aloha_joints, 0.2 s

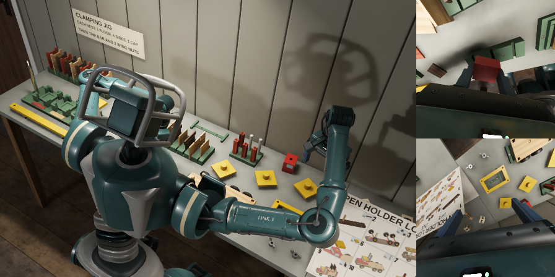R joints 157 73 -128 95 -71 115 -143, 363 -446 1118, 1 0 -100, 29 96 0, 110. L joints 94 45 -92 128 -78 97 50, 306 165 907, -17 12 -98, -54 -84 -1, 49. Torso joints 325. Base. Camera -514 -564 1983, 63 38 -68, 54 -84 4
[1.647, 0.790, -1.613, 2.229, -1.364, 1.689, 0.876, 0.45, 2.733, 1.277, -2.228, 1.658, -1.232, 2.003, -2.498, 1.00, 0.325, 0.000, 0.000, 0.000]

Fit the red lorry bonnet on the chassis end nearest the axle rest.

[1.640, 0.667, -1.604, 2.204, -1.372, 1.696, 0.817, 0.37, 2.733, 1.277, -2.228, 1.658, -1.231, 2.003, -2.498, 1.00, 0.325, 0.000, 0.000, 0.000]
